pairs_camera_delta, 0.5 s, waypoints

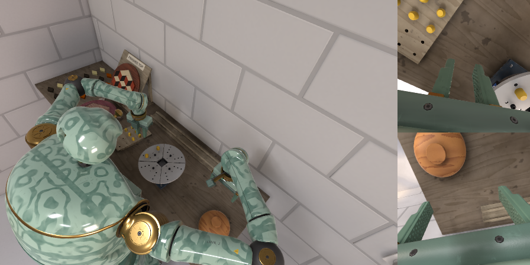R 96 226 884, -11 65 75, -72 -57 40, 99. L -283 4 1103, -10 66 75, 91 36 -19, 29. Base. Camera 992, 10 -65 -75

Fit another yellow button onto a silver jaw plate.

R: rotation rx=+0.0 ry=+0.0 rz=+0.0 | L: position x=-69 y=+3 z=+78 rotation rx=+2.0 ry=-12.3 rz=-13.1 | base forward=+0 left=+0 turn_left=+0.0
